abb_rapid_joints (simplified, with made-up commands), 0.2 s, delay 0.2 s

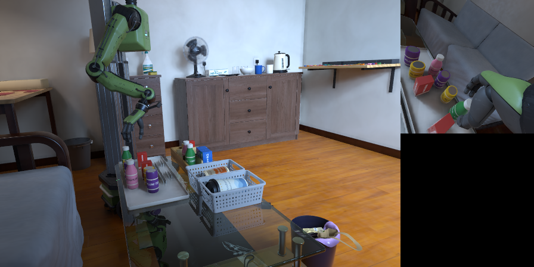R joints -26 31 96 -96 130, 165 -440 585, -6 -1 -100, -55 -83 4, 52, tips 15 13 124, 24 80 125, 7 80 125, -10 40 66. Torso joints 636. Base. Camera 661 -1636 903, -14 96 -24, 99 13 -4
MoveAbsJ [-26.3,30.5,95.7,-95.6,130.2], v10, fine, tool0;
g_MoveTo 52.1;
Set_thumb [14.7,13.0,124.2];
Set_index [24.1,80.0,125.3];
Set_middle [6.6,80.1,125.1];
Set_ring [-9.8,39.9,65.8];
Set_torso [635.8];
Set_base [0.0,0.0,0.0];

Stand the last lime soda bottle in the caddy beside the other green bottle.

MoveAbsJ [-26.3,30.5,95.8,-95.6,130.1], v80, fine, tool0;
g_MoveTo 52.2;
Set_thumb [14.8,12.9,124.2];
Set_index [24.1,80.2,125.4];
Set_middle [6.6,80.2,125.1];
Set_ring [-9.8,39.9,65.9];
Set_base [0.0,0.0,-5.9];
